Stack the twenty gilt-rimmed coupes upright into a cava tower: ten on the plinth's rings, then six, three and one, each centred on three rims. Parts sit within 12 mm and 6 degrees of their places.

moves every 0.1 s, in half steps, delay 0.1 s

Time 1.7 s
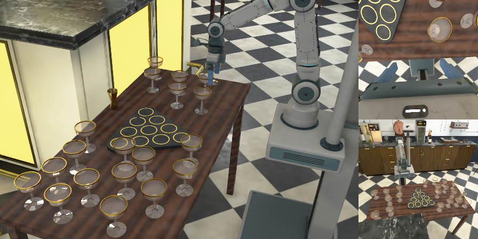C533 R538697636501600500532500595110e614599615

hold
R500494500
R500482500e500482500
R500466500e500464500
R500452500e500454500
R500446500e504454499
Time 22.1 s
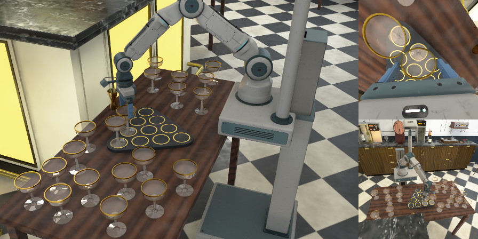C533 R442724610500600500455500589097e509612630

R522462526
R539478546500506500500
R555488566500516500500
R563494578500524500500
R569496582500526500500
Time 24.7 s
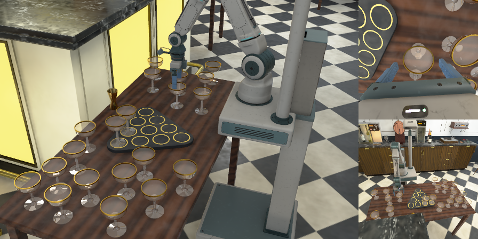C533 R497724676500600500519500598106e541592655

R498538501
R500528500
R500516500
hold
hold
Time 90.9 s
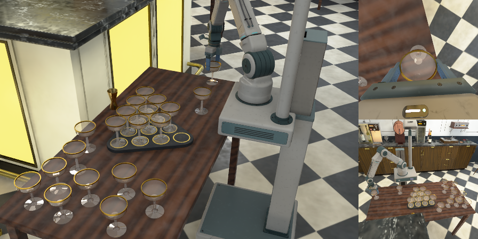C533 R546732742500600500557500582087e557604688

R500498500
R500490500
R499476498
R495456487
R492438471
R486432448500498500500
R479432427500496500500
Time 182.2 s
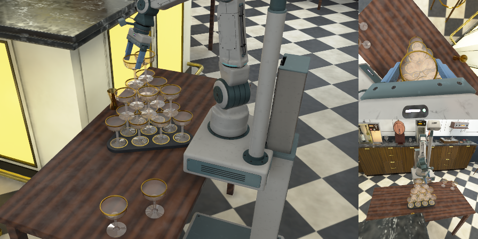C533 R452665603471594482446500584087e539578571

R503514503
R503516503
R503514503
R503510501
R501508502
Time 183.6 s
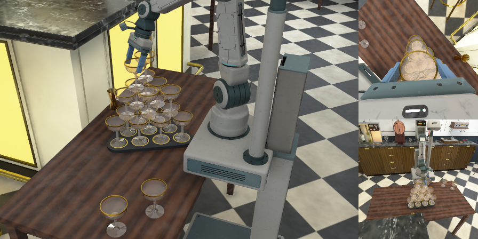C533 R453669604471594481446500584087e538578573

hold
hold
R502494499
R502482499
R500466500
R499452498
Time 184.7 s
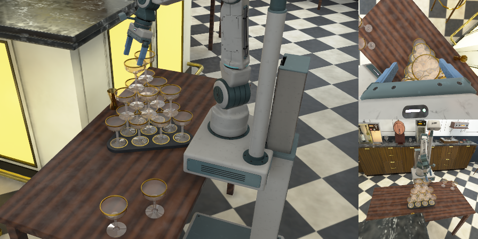C533 R454657594472594482447500585106e544577559

R520514393503504492500e529506431
R521526395503504492500
R521538401503506492500
R522546403505506491500
R523552405505504491500
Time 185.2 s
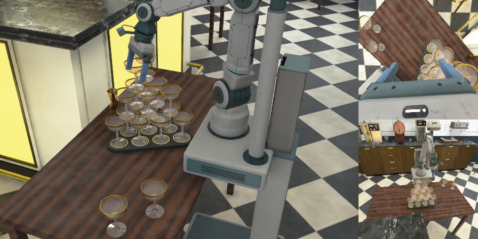C533 R460664566477597487451500587106e552579543

R522556408503504490500e509506475
R520558410503504490500e501504480
R522562414503504492500e495502487
R525566415503504492500e486500493
R525566415503506490500e476502492
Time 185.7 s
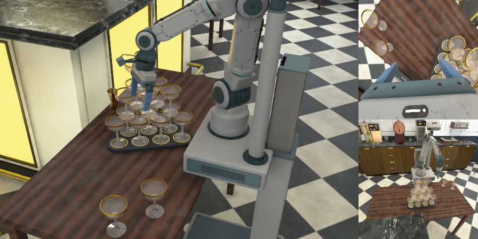C533 R466679542485599493454500589106e551580538

R521566417503506490500e469506480
R521568417503504492500e470514456
R523570416503504492500e474524433
R525570415503504490500e475530426
R523572418503504490500e477538421
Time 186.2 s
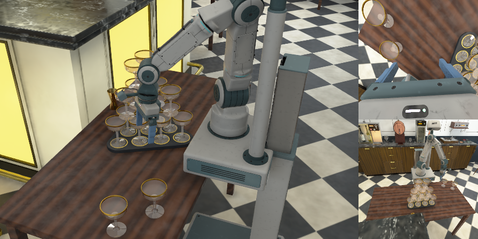C533 R472698520493600497459500591106e544585525

R523572418503504490500e482544417
R523572418502504493500
R521568423502502495500
R518562432500502496500
R515548447
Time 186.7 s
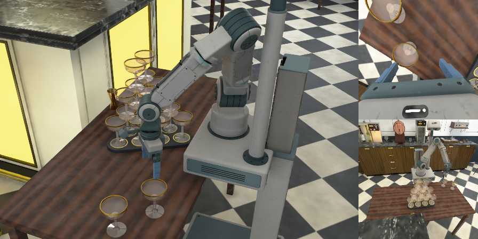C533 R477717499499600501462499593106e541598504

R509532464
R505518481
hold
hold
R500498500
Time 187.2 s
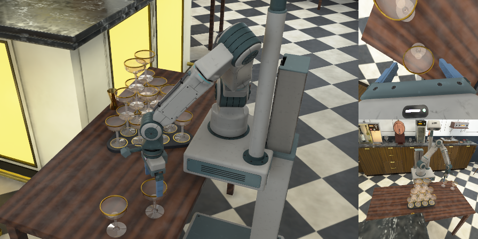C533 R479723492500600500463500593106e540602500

hold
hold
R500510500
R498520501
R498532501
R500536500e489524477
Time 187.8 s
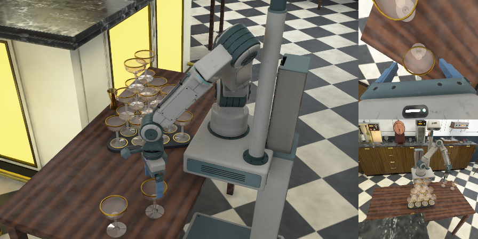C533 R479725492500600500463500593106e539603499

R501530502e497524475
R500520500e501518480
Re501510491
hold
hold
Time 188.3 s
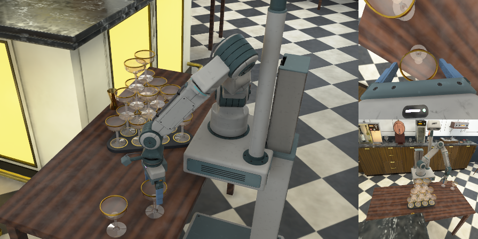C533 R479732492500600500463500593106e538608494

R500500500500500500477
hold
hold
R501500502
hold
Re486488514
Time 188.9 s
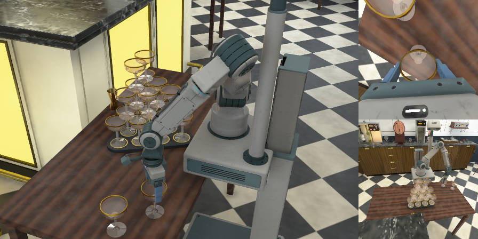C533 R479732492500600500463500593085e538608494

Re470478527
Re466474533
Re469478531
R500490500
R501476502
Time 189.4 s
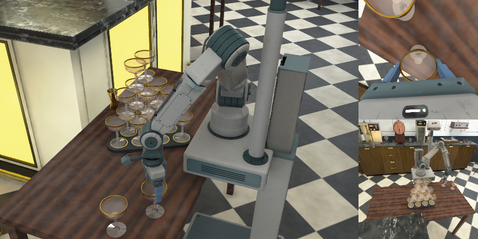C533 R479732492500600500463500593085e532603500

R501452508
R502430521
R501416540500504500500
R503414561500508500500
R504418576500512500500
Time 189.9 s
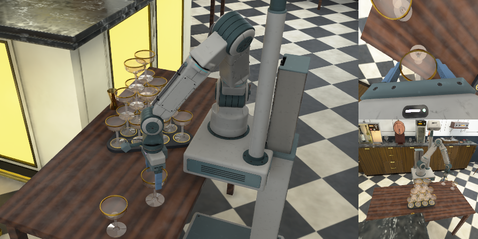C533 R479716498500600500464500593085e539592514

R504420582500514500500
R503424585500514500500e530454591
R504428587500514500500e529458600
R504438580500512500500e525468596
R505450571502510499500e532484558
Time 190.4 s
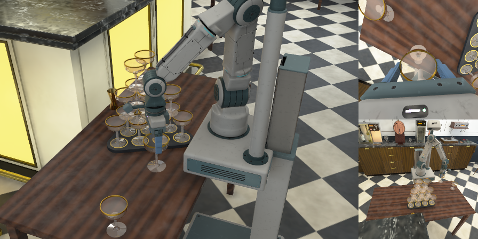C533 R480696520500600499476501597085e547580539

R505454567502510499500e548500507
R503446574501512502500e560508476
R504436587501512502500e559510475
R503436595500512500500e545506493
R502438598500514500500e530506499
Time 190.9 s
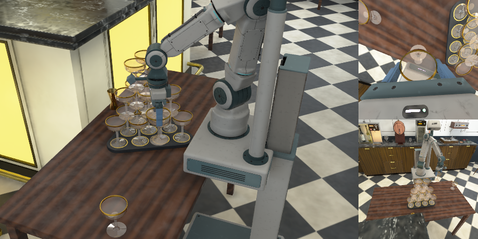C533 R482682541500600500486500599085e560581539

R502442598501514502500e518502508
R503444600503514501500e510498513
R500450603502514499500e495496515
R497456607502514499500e484496513
R498464608501514502500e476492516
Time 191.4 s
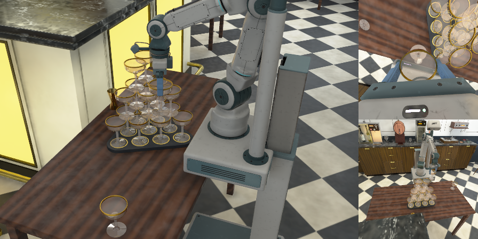C533 R482669565500600499498501600085e562581541

R498470610501514502500e469490525
R495480614502512499500e462488539
R491490613502510499500
R489500603501508502500
R490504590
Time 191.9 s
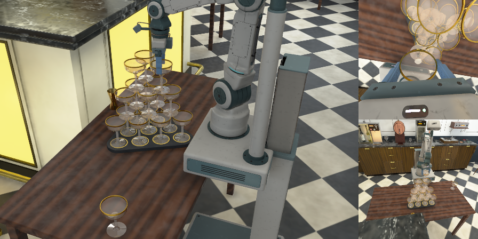C533 R481663594501600499509501600085e553578550

R492506566
R492504540502500499500
R496500517
hold
R500498500
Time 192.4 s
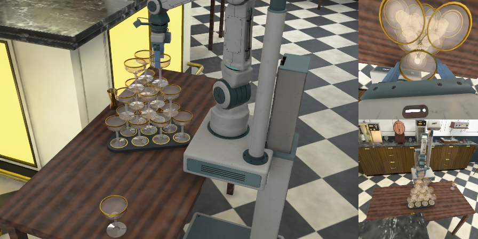C533 R480665609500600500511500599085e547577560

hold
R498500501
R494506502
R491514504
R491518504
R493516503
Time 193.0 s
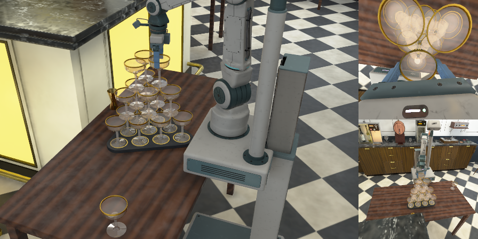C533 R479666609500600500511500599085e546577561

R496512500
R499508498
R500504500
hold
hold
R500498500
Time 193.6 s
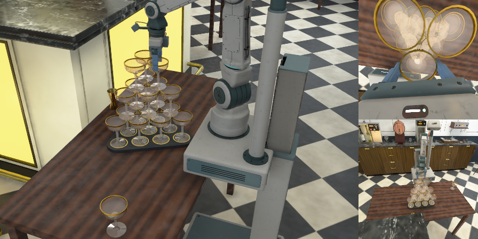C533 R477669609500600500511500599085e544577563

hold
hold
hold
R500500500500500500512
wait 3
R500496500
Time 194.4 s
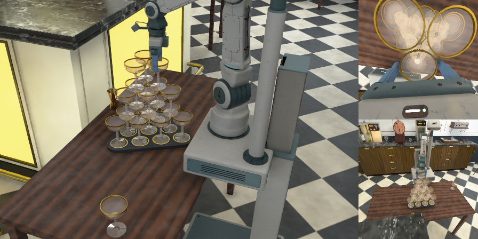C533 R477669609500600500511500599097e544577563

R500488500
R502474499
R502458499
R498452490500500500509
R492460469
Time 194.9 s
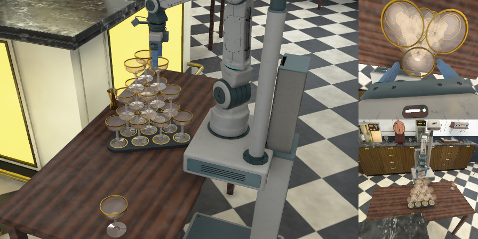C533 R477661609500600500511500599106e546577560

R486474443
R480486417500498500500
R476496402500494500500
R476504396500492500500
R476514396498492501500
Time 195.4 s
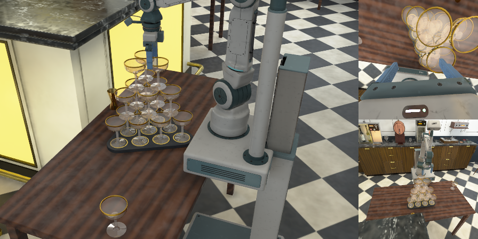C533 R472658587500600501507499600106e551577553

R476522396498492501500
R477530397500490500500
R477536399500490500500
R478542401498490501500
R479546403498492501500
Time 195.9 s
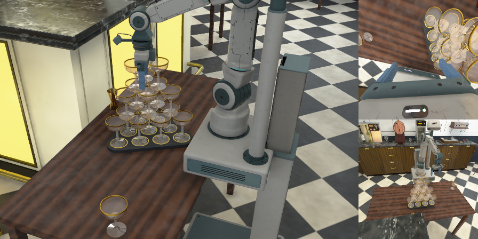C533 R466666560500600501499499600106e549577555

R479548403498492501500
R478550406498490501500
R480552407498490501500
R480554407498490501500
R480554407500490500500e397522545
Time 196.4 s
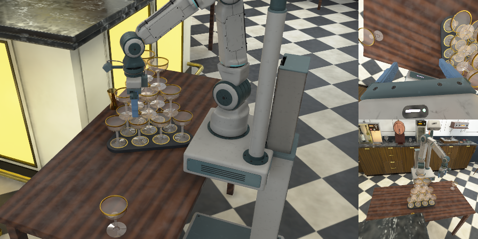C533 R461680535500600500490500600106e531578565

R478556407500492500500e390530531
R479556409498492501500
R481558409498490501500
R481558409498490501500
R482558410500492500500
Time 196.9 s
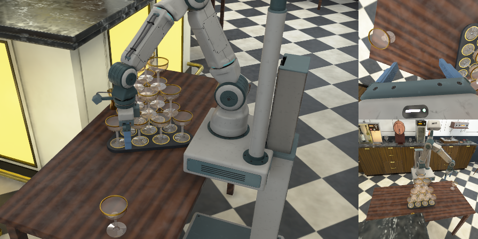C533 R456694512500600500483500598106e508586568

R482558410500492500500
R482560410498490501500
R481562413498490501500
R481562413499492503500
R484558416501494502500e447560437
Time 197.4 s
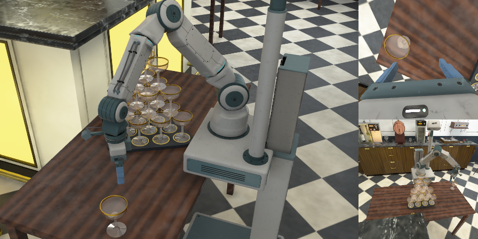C533 R451710489501600500474500597106e487600554

R485554424
R487546439
R490530459498500501500
R495516476
hold
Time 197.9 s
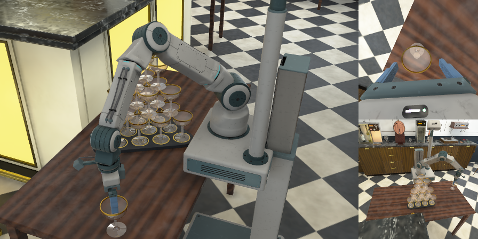C533 R448722472500600500472500596106e477614538

hold
hold
hold
hold
R502510499
R504524499
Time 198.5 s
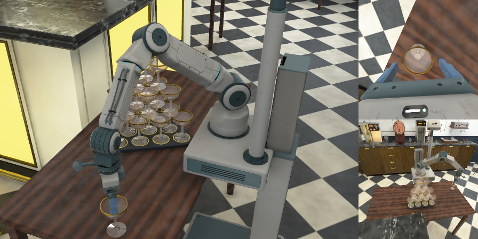C533 R447723472500600500473500596106e477614538

R504536499
R504540500
R503534501
R500522500
hold
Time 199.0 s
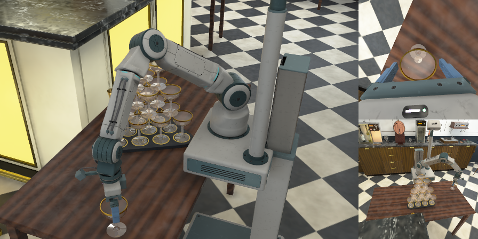C533 R448731471500600500472500596106e475618536

R500502500
R501500502500500500477
hold
hold
hold
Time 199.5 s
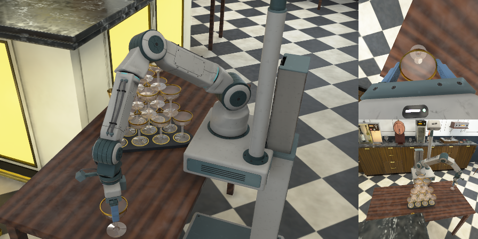C533 R448732471500600500472500596086e474619535

R500498500
R500490500
R501476502
R500450506
R503428514
R505412528e528450545
R506404543500502500500e535444555
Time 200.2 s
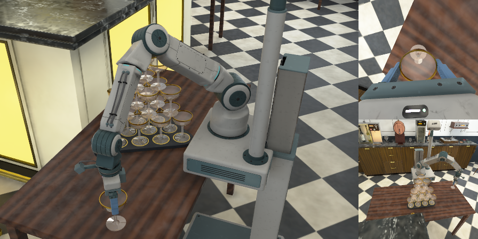C533 R448723473500600500472500596086e477613539

R508404557500504500500
R509408565500506500500
R508414570500508500500
R510418574500508500500
R511420577500506500500
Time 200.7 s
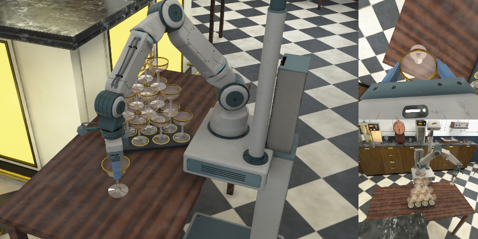C533 R450697489500600500477500597086e494594557

R512422579500506500500
R510424580502506499500
R510426580502506499500
R509426582500506500500e584466527
R510426584500506500500
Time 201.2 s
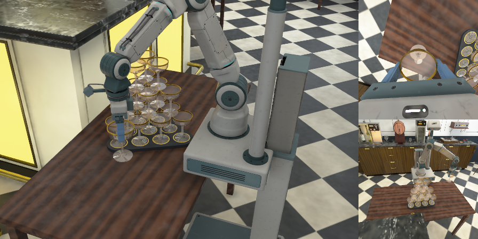C533 R453679508500600500482500598086e511585565

R510428586500506500500
R512430585502506499500
R511432588502508499500
R509434589500508500500
R510436591500506500500
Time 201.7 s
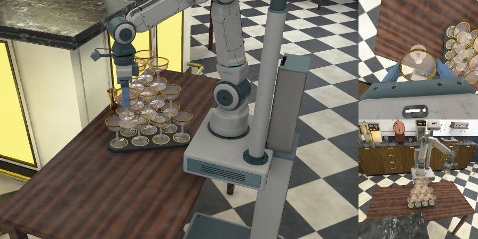C533 R456660531500600500488500599086e534578564

R511438593502506499500
R511440594502506499500
R510444597500506500500
R511448599500506500500
R512454601500508500500
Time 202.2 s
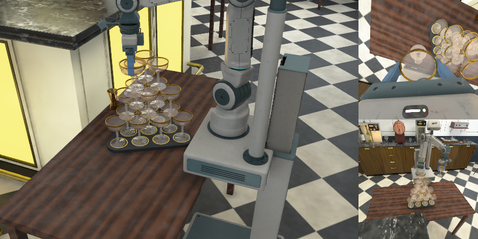C533 R459644555500600500494500600086e547577556

R511462603503508501500
R511470605503506501500
R512476607500506500500
R510484608500506500500
R509492610502506499500
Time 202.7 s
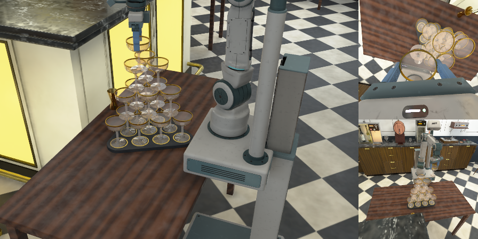C533 R462635583500600500500500600086e547577558

R508496608502504499500
R509502600500502500500
R508506585
R506506558
R503502535
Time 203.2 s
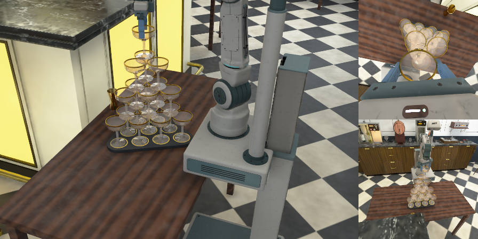C533 R465635611500600499503501600086e541577568

R501500514
R500500504
R500498500
hold
hold
hold
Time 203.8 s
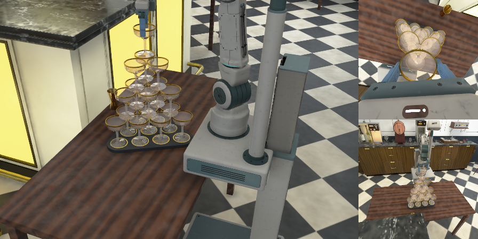C533 R465635614500600500503500600086e540577569

hold
R502498499
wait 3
R500508500
R502516499
R502518499
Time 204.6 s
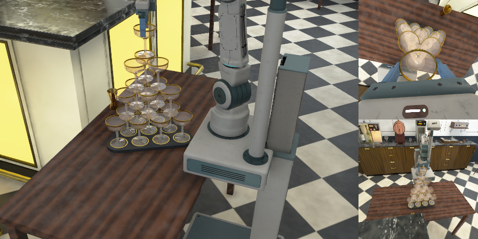C533 R465636614500600500503500600086e540577568

R500516500
R500512500
R500508500
hold
R500502500
